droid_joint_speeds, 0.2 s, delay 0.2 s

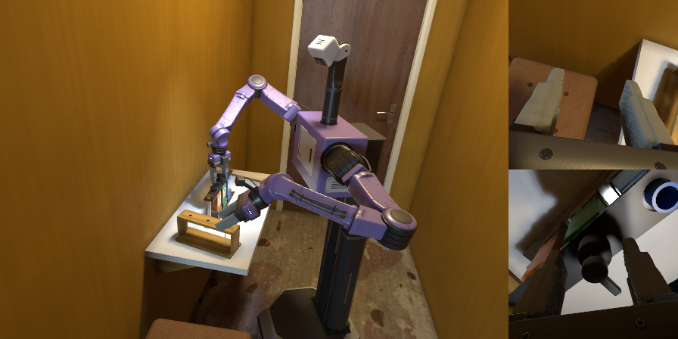R joints 128 42 39 114 90 69 89, 458 -202 160, 0 1 -100, -81 -59 -1, 56. L joints 134 104 50 137 45 61 14, 493 327 279, 77 -16 -62, -21 -98 0, 56. Torso joints 811. Base. Camera 581 1222 879, -18 -89 -43, -98 17 5

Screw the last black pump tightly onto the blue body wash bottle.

[0.03, -0.17, 0.21, -0.07, 0.13, 0.16, -1.12, 0.41, 0.00, -0.01, 0.00, -0.01, 0.00, -0.01, 0.00, 0.41, 0.000, 0.000, 0.000, 0.00]
